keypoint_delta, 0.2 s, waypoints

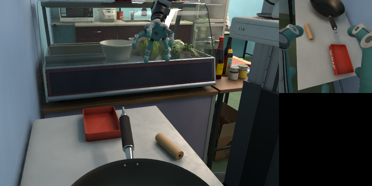R 59 202 946, -14 56 -82, -82 40 42, 134, tips 0 -75 147, 71 -23 147, 44 61 147, -44 61 147, -71 -23 147. Base. Camera 480, 1 38 92, 100 -2 0

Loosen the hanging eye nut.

R470533466472476501556505483t500510500i484505500m490486500r510486500l516505500 B500500500
